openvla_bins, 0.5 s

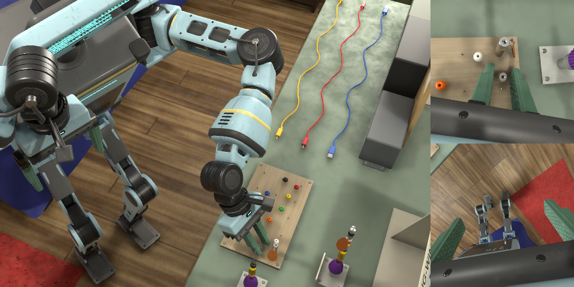R -252 34 887, 1 59 81, -75 53 -38, 110. L 106 236 1207, 44 78 44, -63 62 -46, 23. Base. Camera 1142, -1 -59 -81

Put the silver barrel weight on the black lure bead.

128 128 128 128 128 128 255 128 127 126 128 129 129 17 128 128 128
